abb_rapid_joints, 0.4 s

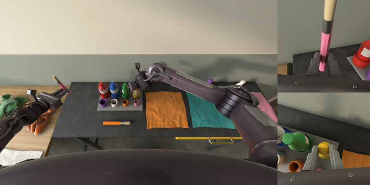R joints 54 22 -73 88 -55 -47 106, 551 14 967, 46 18 -87, 37 -93 0, 22. L joints -32 50 15 96 -19 15 -138, 504 422 994, 88 -32 -34, -34 -94 0, 15. Torso joints 871. Base. Head 0 57. Camera 124 3 1568, 54 0 -84, 0 -100 0
T_ROB_R: MoveAbsJ [54.4,22.1,-73.2,87.9,-55.4,-47.2,106.1], vmax, fine, tool0;
T_ROB_R: g_MoveTo 21.8;
T_ROB_L: MoveAbsJ [-31.8,49.9,14.6,95.9,-18.5,15.4,-137.8], vmax, fine, tool0;
T_ROB_L: g_MoveTo 14.8;
Set_torso [871.1];
Set_base [0.0,0.0,0.0];
Set_head [0.0,57.4];

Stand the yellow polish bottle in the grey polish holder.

T_ROB_R: MoveAbsJ [54.4,22.0,-73.3,87.7,-55.3,-47.2,106.0], vmax, fine, tool0;
T_ROB_R: g_MoveTo 41.8;
T_ROB_L: MoveAbsJ [-31.7,49.9,14.5,95.9,-18.5,15.4,-137.8], vmax, fine, tool0;
T_ROB_L: g_MoveTo 9.1;
Set_base [0.0,-0.1,0.0];
Set_head [0.1,57.4];
